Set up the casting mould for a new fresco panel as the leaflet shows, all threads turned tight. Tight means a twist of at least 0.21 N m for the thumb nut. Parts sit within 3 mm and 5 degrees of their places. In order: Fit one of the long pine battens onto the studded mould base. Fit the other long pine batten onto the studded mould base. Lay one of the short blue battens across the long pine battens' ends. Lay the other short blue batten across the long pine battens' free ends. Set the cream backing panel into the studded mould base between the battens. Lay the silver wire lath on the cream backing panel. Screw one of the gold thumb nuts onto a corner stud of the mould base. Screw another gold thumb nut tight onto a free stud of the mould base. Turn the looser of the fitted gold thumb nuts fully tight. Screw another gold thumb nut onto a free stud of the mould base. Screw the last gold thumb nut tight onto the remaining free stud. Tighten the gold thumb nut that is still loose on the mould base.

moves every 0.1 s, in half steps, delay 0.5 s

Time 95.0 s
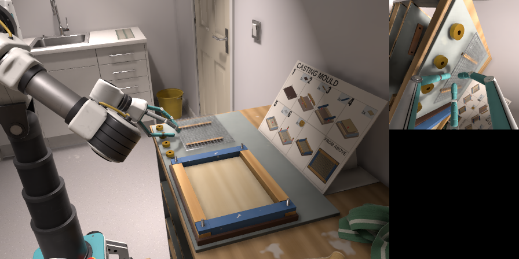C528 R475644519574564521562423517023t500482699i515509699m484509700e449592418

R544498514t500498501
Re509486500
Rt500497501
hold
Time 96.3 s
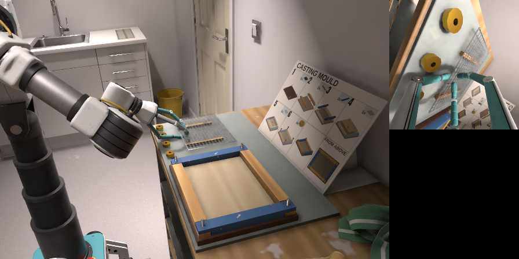C528 R483648521574564521562424518017t500485700i513508699m488507699e450590419

Ri496497500m505497500
Ri495497500m505496500
Rt500505499i496497498m504496498
Rt500510496i490493494m510493494
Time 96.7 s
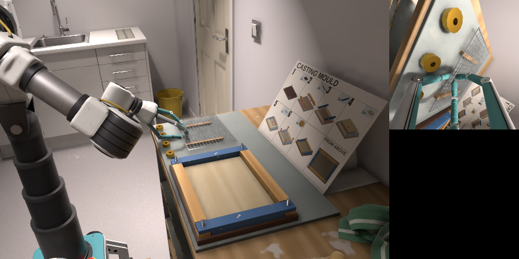C528 R483647521574564521562423517011t500484700i509505700m492505700e450590419

Rt500515494i484489491m516489491
Rt500516495i484489492m516489492
Rt500515495
hold
R499498502
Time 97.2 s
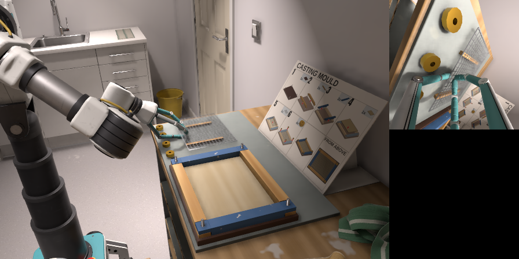C528 R483647521574564521562423517007t500483700i505504700m495504700e450590419

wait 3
R499490502
R503478503498500504500
R511452505497500505500
R520430509497500507500e526464501
R534406513496500509500e535448505
R545392516495500511500e541438508
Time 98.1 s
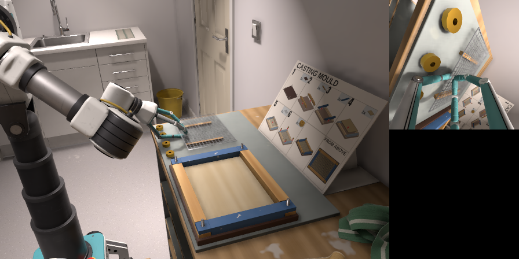C528 R483647521574564521561423517005t500485699i504504698m496504699e450590419

R562388522495500511500e541432512
R574392525495500511500e540430514
R583400529496500509500e537430519
R584406528496500509500i484492493e534434518
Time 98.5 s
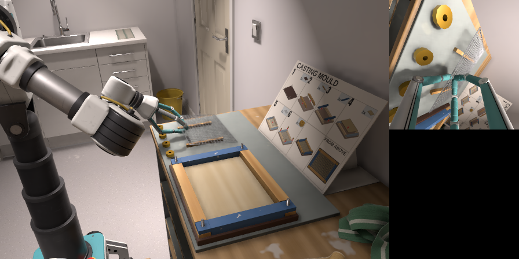C528 R485641522573565521563424518002t500488698i504503698m496503699e452587419

R573410518497500507500e527438513
R557410506e522442501
R536410479501500503500
R523418451
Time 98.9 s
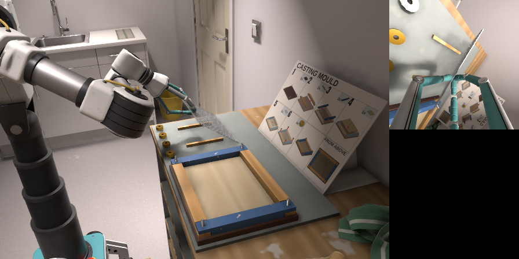C528 R494624524569570519567429520000t500490697i504501698m496501699e459577422

R514434416
R513452394
R515470377e470474374
R518484370
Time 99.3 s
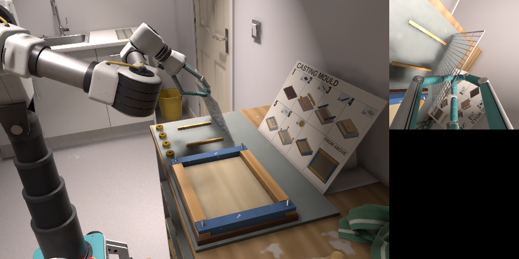C528 R508608528565574517571433521000t500490697i504502699m496502699e464566425

R520492366
R518498365
R518498365e429472371
R519496363
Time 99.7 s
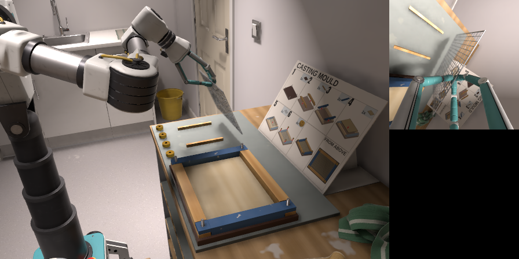C528 R512597516564574518571433521000t500490697i504502699m496502699e464560414

R519496363
R519496363
R518496365498502499500
R518496365
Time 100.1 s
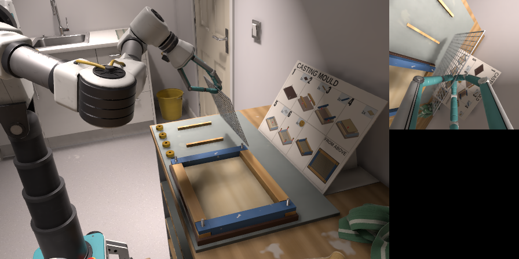C528 R515595493564574518571433521000t500490697i504502699m496502699e456556391

R516498373
R516496384
R510496410
R507496437
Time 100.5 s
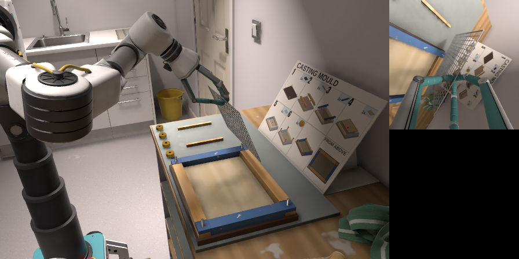C528 R519595469564574518571433521000t500490697i504502699m496502699e442551371

R503496469
hold
R498498499
hold
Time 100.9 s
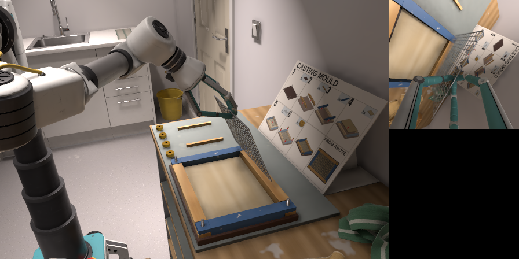C528 R522595446565574517571433521000t500490697i504502699m496502699e426545357

hold
R497498501502500501500
R497500501504502502500
R497504501506502501500
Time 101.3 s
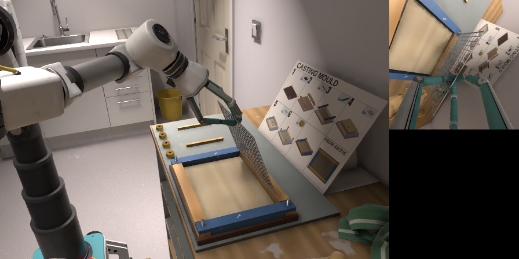C528 R523595438565574517571433521000t500490697i504502699m496502699e421542354

R495512502506502501500
R495524502
R495534502502502501500
R491542500
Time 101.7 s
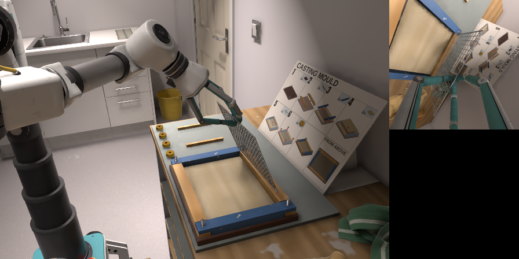C528 R523595438565574517571433521000t500490697i504502699m496502699e421542354

R483548499
R460554491
R437558484501498498500
R420566479
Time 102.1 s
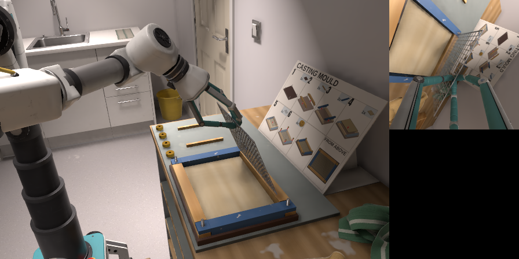C528 R523597438564574519572433518000t500490697i504502699m496502699e420542353

R414574476502496501500
R420586479
R430592481
R442592487500498500500
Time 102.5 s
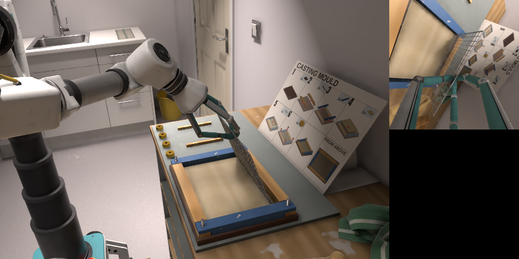C528 R521606437564575519573433517000t500490697i504502699m496502699e418544353

R456584491500496500500
R472564494
R481544498
R489524499
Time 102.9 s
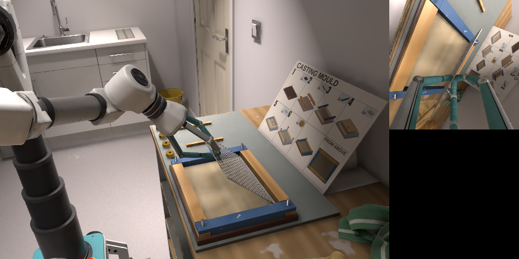C528 R508618433564574520572433518000t500490698i504501699m496502699e410541348

hold
hold
hold
R497494501i485491493
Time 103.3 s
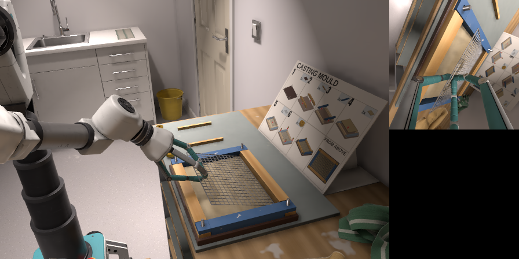C528 R500633431564574521571433519002t500486699i504502698m496502699e408542348

R497490501t500511496i491495495m509494495
Rt500504499i502501499m498501499
R495492502t500499500i509505501m490505501
R486492498t500498501i509505502m490505502
R474488495i508504502m491504502
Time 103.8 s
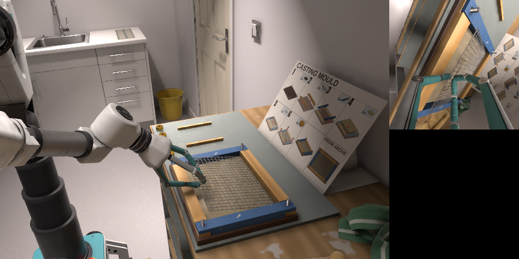C528 R498636431564574522571432519003t500485699i504502698m496503699e408543348

R464486492t500498500i503502501m497501501
R464482492t500498499i502501500m498501500
R481476507497502503500t500498499i502501500
R503468521495502506500t500499500
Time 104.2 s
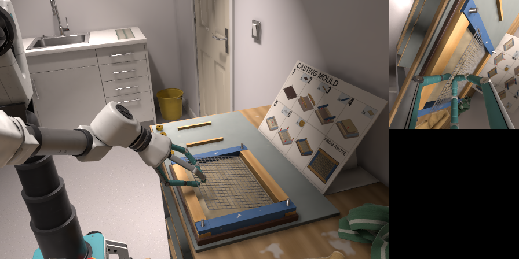C528 R498636431564574521572433519008t500486699i507504698m493505698e408542348

R519462535491502509500
R521464536491500509500
R513474528
R504486515497500503500
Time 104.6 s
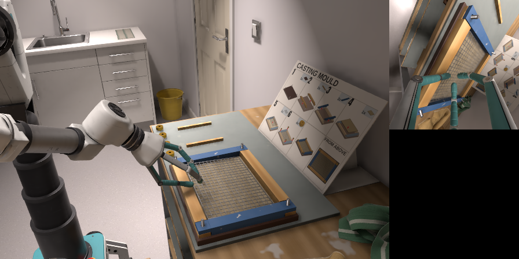C528 R494634430564574521572433519021t500482700i514508700m485508700e405539346

hold
hold
hold
R492498516490490502500t500498500i502501500m498501500
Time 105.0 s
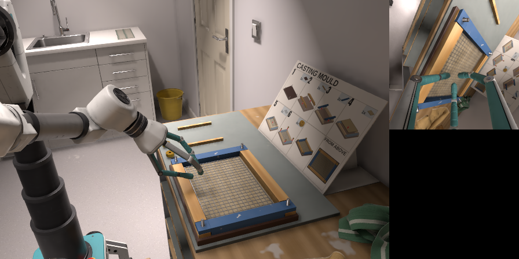C528 R495629434560578518575437521024t500481700i516509700m484509700e408541348

R485502533480474506500t500492500i507504500m493504500
R474504565462450511500t500491500i508505500m492505500e555528529
R465506590447428515500
R457502612438408520500
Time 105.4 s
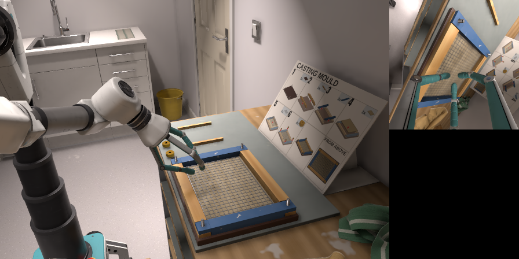C528 R496627435559579517576438522024t500481700i516509700m484509700e410543348

R452502623438396524500
R451500627441390528500e627530602
R451500627447386529500e626514615
R453504622455386530500
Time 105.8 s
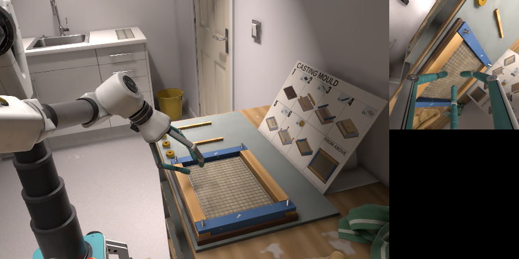C528 R493629441553583516572446543041t500473700i523513700m477513700e414546351

R453512617463390532500
R456526605473400530500
R461538594480410528500
R472538571488432521500
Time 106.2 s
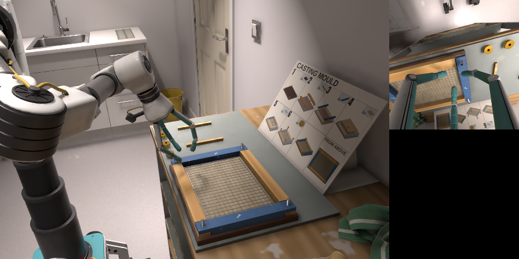C528 R484630462532594510535478591043t500472700i524514700m476514700e434554365

R479530550492452516500
R487516527498474508500
hold
hold
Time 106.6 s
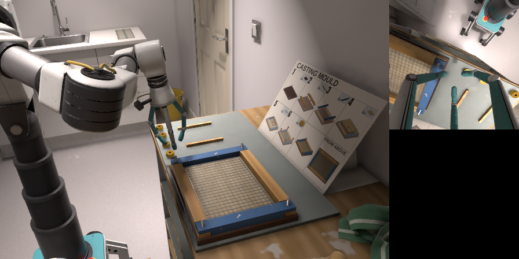C528 R476634481510599503475500597043t500472700i524514700m476514700e453555387

hold
R498498499500500500500
hold
R497502501
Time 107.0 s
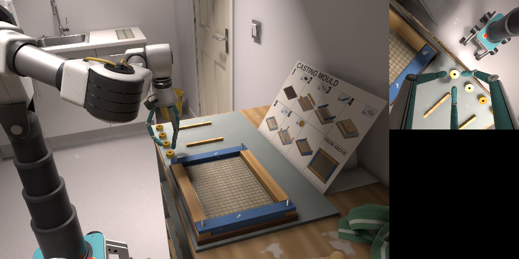C528 R472639489500600500449500586043t500472700i524514700m476514700e459557399

R497512501
R497526501
R497542501
R497548501t500505500i495497500m505497500
R497542501
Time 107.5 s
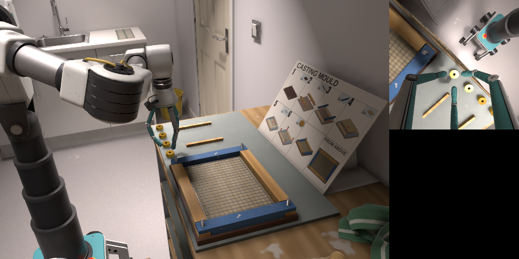C528 R472639489500600500449500586043t500472700i524514700m476514700e459557399

R497528501t500505500i495497500m505497500
Rt500505500i495497500m505497500
Rt500505500i495497500m505497500
Rt500505500i495497500m505497500
